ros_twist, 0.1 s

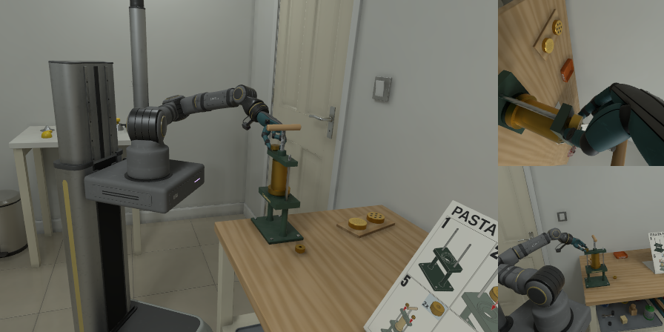R 446 64 251, 16 -77 -62, 98 21 0, 8, tips 16 27 103, 12 59 105, 5 37 54. Base. Camera 651 -937 503, -26 92 -30, 96 28 5

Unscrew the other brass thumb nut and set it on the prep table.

twist: {linear: {x: -0.004, y: -0.003, z: -0.008}, angular: {x: 0.00, y: -0.02, z: 0.28}}
gripper: {position: 0.000}
thumb: {thumb_x: 0.000, thumb_y: 0.000, thumb_z: 0.000}
index: {index_x: 0.000, index_y: 0.000, index_z: 0.000}
middle: {middle_x: 0.000, middle_y: 0.000, middle_z: 0.000}
cmd_vel: {linear: {x: 0.000, y: 0.000}, angular: {z: 0.00}}
